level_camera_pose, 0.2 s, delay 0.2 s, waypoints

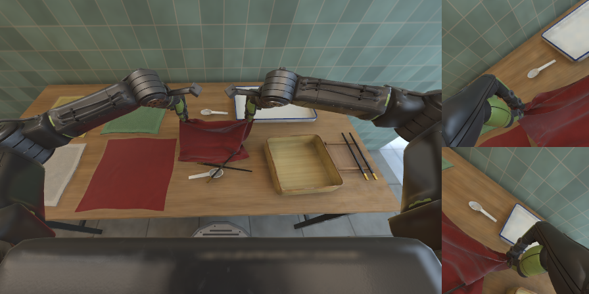R 100 425 404, -6 100 0, -1 0 100, 0, tips 13 34 125, 23 46 124, 8 48 125, -10 43 56, -22 42 51. L -133 427 405, 7 100 -2, 1 -2 -100, 0, tips 15 -38 125, 24 -48 125, 7 -49 126, -10 -43 56, -22 -42 51. Base. Head 0 57. Camera 585, 0 84 54, 100 0 0
R525606351494600500499500600000t500500500i500500500m500500500r500500500l500500500 L467607351507600498501498400000t500500500i500500500m500500500r500500500l500500500 B500500500 E500500

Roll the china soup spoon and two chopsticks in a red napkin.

R524613359495600504498496600000t503522492i498493497m497491495 L466614358507600503501503400000t502479492i496508496m498509495 E498499
